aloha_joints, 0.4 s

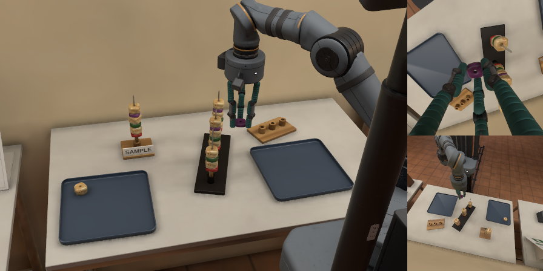R joints 42 -78 40 54 -33 104 -11, 536 159 220, -1 0 -100, -25 97 0, 33. Torso joints 775. Base. Camera -481 524 939, 79 -20 -58, -23 -97 2
[0.730, -1.363, 0.703, 0.946, -0.569, 1.814, -0.191, 0.26, 0.775, 0.000, 0.000, 0.000]

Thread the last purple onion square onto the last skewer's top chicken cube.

[0.416, -1.112, 0.751, 0.787, -0.645, 1.966, -0.130, 0.22, 0.775, 0.000, 0.000, 0.000]
